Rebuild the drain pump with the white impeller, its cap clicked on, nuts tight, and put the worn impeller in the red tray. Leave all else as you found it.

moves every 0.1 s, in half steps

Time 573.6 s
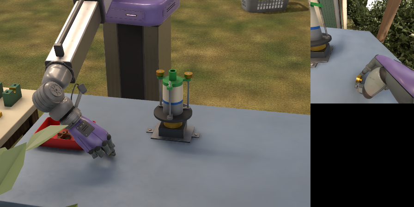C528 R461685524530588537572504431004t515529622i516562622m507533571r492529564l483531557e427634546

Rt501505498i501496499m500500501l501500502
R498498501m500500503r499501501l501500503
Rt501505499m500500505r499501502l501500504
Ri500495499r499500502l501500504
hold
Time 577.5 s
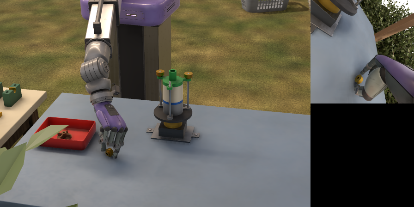C528 R462685525472592473572502431016t515523622i515572623m506536587r491532578l482532570e453630580

R504504509456500540500
R503506511459500539500
R504504509464500532500
R503502505473498524500
R503500503483498516500
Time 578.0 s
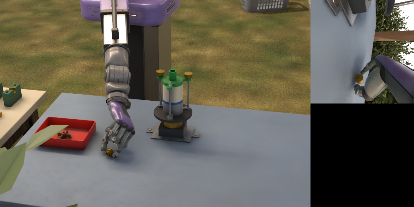C528 R462685526448566446572500431016t515523622i515572623m506536587r491532578l482532570e464639594

hold
R499498502498500501500
R498498501
hold
hold
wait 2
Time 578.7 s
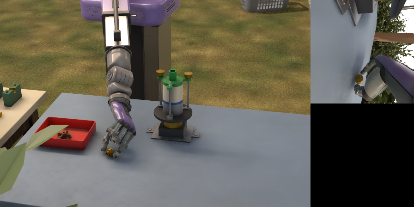C528 R462686526446563444572500431016t515523622i515572623m506536587r491532578l482532570e465641595

R499500502t500502500i500497500
Rt500505500i500494500
Ri500494499
Rt500504500i501494499
Rt500504500
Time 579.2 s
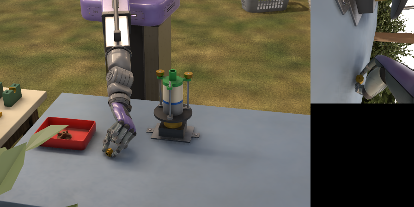C528 R462686526446563444572500431008t515528622i516564622m506536587r491532578l482532570e465641595

Rt500504500i500501500
Rt500501500i500504501
Rt500505498i500498500m500499498r500499498l501500499
Rt501509497i501492499m500498496r500499496l501499496
Rt501512496i501488498m500498496l502499496
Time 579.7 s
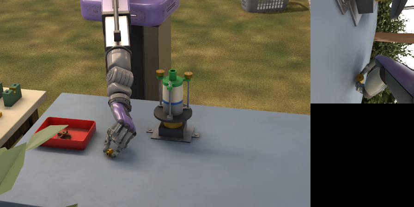C528 R462686526446563444572500431004t515531621i516565623m506535584r492531576l482531568e465641595

Rm500498496r500499496l502499496
Rt501512497i502489498m500498496r500499496l502500496
Rt501513497m500498496r500499496l501499496
Rt501513496m500499496r500499496l501499496
Ri501490498m500499496r500499496l500499496
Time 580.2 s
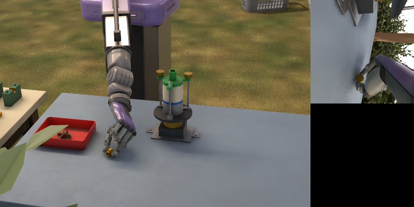C528 R462686526446563444572500431002t515531622i516564623m506532579r492530571l484530561e465641595

Rm500499496r500499496
R496494501502500499500m501499496r500499496
R496488501505500495500t502513496m501499496r500499496l500501499
R496484499512502487500
R496486499522502479500m500500497r500500496l500501499
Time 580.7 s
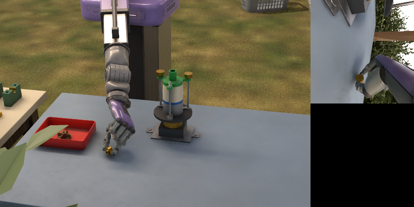C528 R462684526450570449572500430002t515531622i516564623m507531573r492528566l483530558e464638593

R495490497528500472500
R495490497534498466500
R495490495537498462500m500501498r500501497
R495490495540500459500
R493492494542500460500
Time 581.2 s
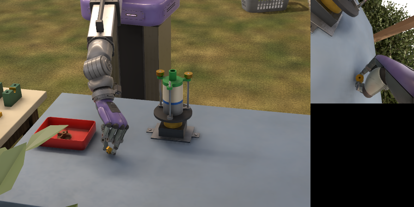C528 R462683526476594474572500431002t515531622i516564623m507532570r492529564l483531557e453629581

R491494494542500460500
R491496494542500460500
R491498494542502460500
R489500495542500460500
R489502495542500460500
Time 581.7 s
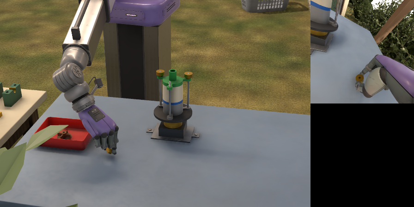C528 R461683525510599510573500431002t515531622i516564623m507532570r492529564l483531557e438627562

R489502495541500461500
R491504494539500463500
R493506496536502466500
R494510498528502474500
R496512501516500486500
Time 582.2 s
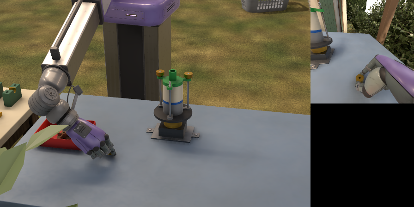C528 R461685525536585538572500431002t515531622i516564623m507532570r492529564l483531557e425636547

hold
R499502502501500498500
R499498502
hold
hold
R499498502
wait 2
R499498502t501510497i500493499r500500499
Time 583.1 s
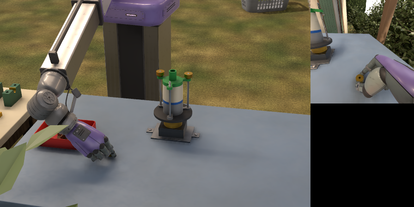C528 R461686525538584539572500431002t515531622i516564623m507532570r492529564l483531557e424639546

Rt500503499i500498500
Rt500499500i500501500r499500500l499500500
Rr499500500l499500500
Rt500499500i500501500r500500499l501500500
Ri500501500r501500500l501500500
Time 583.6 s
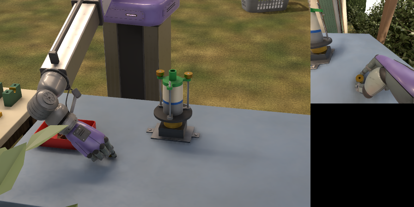C528 R461686524538584539572500431005t515529622i516566623m507532570r492529564l482531556e424639546

Rt500497499i500503500
Rt500494499i500506500m500500504r500500503l500500502
Rt500493500i499507500m499501507r499499506l500500508
Rm499502512r499501509
Ri500503500r499501507l500501509
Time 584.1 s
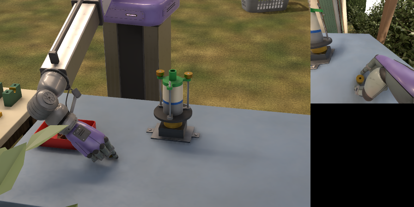C528 R461686524538584539572500431016t515522622i515573623m507533577r492529570l482531562e424639546

Rm500502506r499501505l500501504
Rm500501503
Rm500501503r500501503l500501502
Rm500501503
Rm500501503r500501502l500501502
Rm500501502l500501503
Rr500501501
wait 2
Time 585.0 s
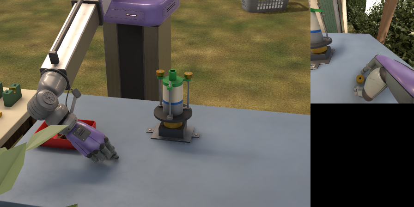C528 R461686524538584539572500431019t515521622i515574623m506536587r492532578l482533570e424639546

hold
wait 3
R499496504492500508500
R501496504483500518500
R504494507472500528500
R504494507464500532500
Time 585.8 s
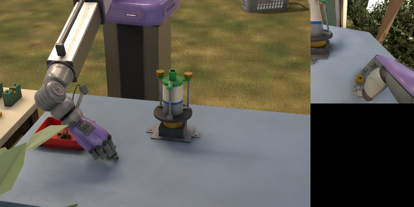C528 R461686525528591530572500431019t515521622i515574623m506536587r492532578l482533570e428635551

R504492507461500537500
R506494508463500536500
R504494507469500529500
R503496505476500520500
R499498502487500511500
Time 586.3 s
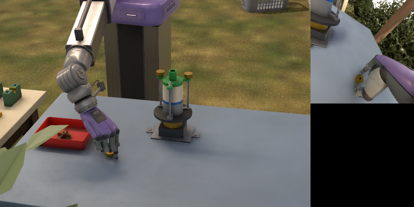C528 R461686525501600501572500431019t515521622i515574623m506536587r492532578l482533570e440629565

hold
R499498502
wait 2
R501498504
Rt500502500i500492499
Rt500505500i500489499
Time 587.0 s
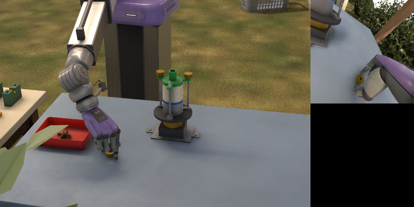C528 R461686525500600500572500431016t515522622i515570623m506536587r492532578l482533570e441629566

Rt500505500i500491499
Rt500505500i500497500
Rt500504500i500498500
Rt500504500
Rt500505500i501496500
Rt501505498i501495499
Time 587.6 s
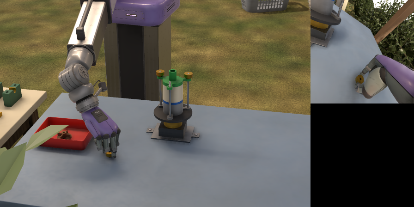C528 R461686525500600500572500431007t515528622i515564622m506536587r492532578l482533570e441629566

Rt501514495i502485496m500499497r500499496l501499498
Rt503523490i504476492m500498496l501499496
Rt503526489i505473490m500498496r500499496l502499496
Ri504474491m500498496r500499496l502499496
Rm500498496r500499496l501500496
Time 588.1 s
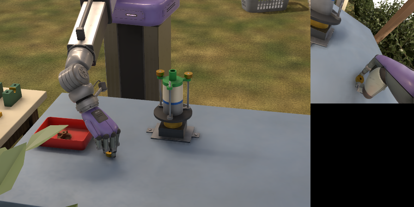C528 R461686525500600500572500431003t515530621i516562622m507534582r492531574l483531565e441629566

Rm500499496r500499496l501499496
Rm500499496r500499496l501499496
Rm500499496r500499496l501500496
R499486504m500499496r500499496l500500497
R499470504500496500500m500499496r500499496l500500498
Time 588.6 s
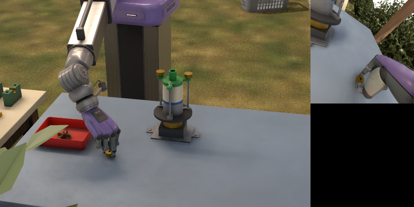C528 R461685525500600500572500431002t515530621i516562622m507532576r492529569l484531559e441628566

R503448505500492500500m500499496r500500496l500500498
R507426504500486500500
R518408509500482500500m500500497r500500497
R527398514500480500500
R540398521500478500500
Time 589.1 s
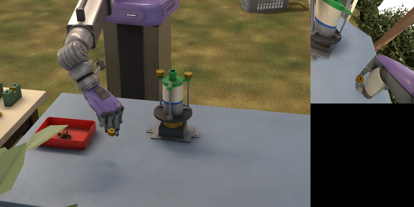C528 R465666526500600500580500440002t515530622i516562622m507532571r492529565l483531557e442612565

R548404523500478500500t504525490m500501498r500500498
R557410528501478498500
R566414530501478498500
R572422534501478498500
R577430535501478498500
